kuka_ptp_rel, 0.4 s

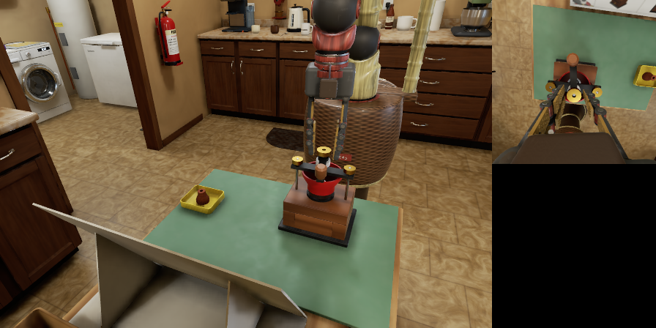R joints 1 14 27 84 0 56 -8, 629 -11 1066, -1 0 -100, 11 -99 0, 40. Torso joints 254. Camera 1267 78 1399, -79 -35 -51, -38 93 -5

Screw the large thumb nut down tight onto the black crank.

PTP_REL {A1 0.00, A2 0.15, A3 -0.10, A4 -0.16, A5 -0.22, A6 0.30, A7 -47.31}
